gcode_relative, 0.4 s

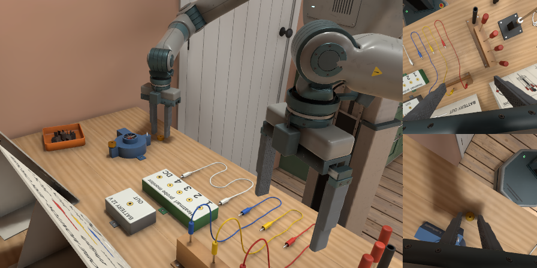R 528 -277 833, 0 0 -100, -62 79 0, 41. L 579 428 1036, 0 0 -100, 0 100 0, 128. Base. Camera 915 746 1396, -42 -78 -46, -89 45 5

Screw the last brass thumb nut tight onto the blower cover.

T1 G91 G1 X-0.1 Y1.0 Z-8.5
